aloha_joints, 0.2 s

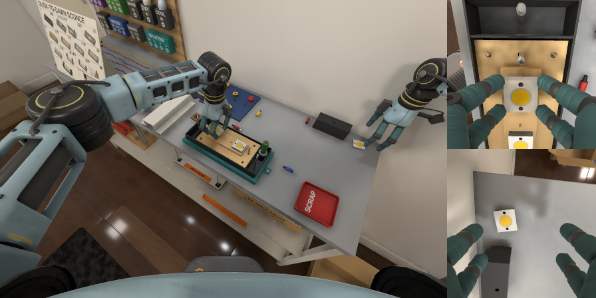R joints 102 66 -116 70 -80 77 30, 507 -496 897, 0 0 -100, -88 47 0, 78, tips 19 -47 131, 19 47 131, -19 47 131, -19 -46 131. L joints 85 9 -94 63 -92 84 19, 546 24 881, -1 0 -100, 82 -57 -1, 32, tips 18 23 131, 19 -25 131, -19 -25 131, -19 24 131. Torso joints 676. Base. Head 0 55. Camera 126 -2 1365, 57 0 -82, 0 -100 0
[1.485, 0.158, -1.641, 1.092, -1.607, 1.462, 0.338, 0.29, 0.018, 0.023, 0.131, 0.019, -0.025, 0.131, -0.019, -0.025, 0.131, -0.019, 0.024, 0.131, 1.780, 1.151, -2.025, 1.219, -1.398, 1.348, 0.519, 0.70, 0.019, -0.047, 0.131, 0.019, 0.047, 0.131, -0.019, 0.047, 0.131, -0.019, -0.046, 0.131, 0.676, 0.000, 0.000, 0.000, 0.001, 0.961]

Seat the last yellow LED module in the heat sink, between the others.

[1.484, 0.157, -1.641, 1.090, -1.607, 1.462, 0.337, 0.15, 0.018, 0.019, 0.130, 0.019, -0.017, 0.129, -0.019, -0.017, 0.129, -0.019, 0.017, 0.129, 1.686, 1.086, -2.016, 1.104, -1.361, 1.285, 0.353, 0.70, 0.019, -0.048, 0.131, 0.019, 0.047, 0.131, -0.019, 0.048, 0.131, -0.019, -0.047, 0.131, 0.676, 0.000, 0.000, 0.000, 0.001, 0.961]
